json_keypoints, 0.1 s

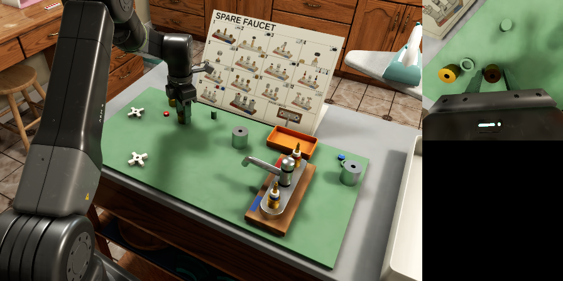R 658 201 37, 0 0 -100, -49 -87 0, 48. Base. Camera -39 -360 715, 63 41 -66, 55 -84 0
{"arm": {"points": [658.3, 201.7, 157.2, 674.8, 231.0, 37.1, 641.5, 171.9, 37.3]}, "base": [0.0, 0.0, 0.000]}

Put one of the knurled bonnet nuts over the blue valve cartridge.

{"arm": {"points": [658.3, 201.9, 151.4, 675.1, 231.2, 31.4, 641.8, 172.1, 31.5]}, "base": [0.1, 0.0, 0.000]}
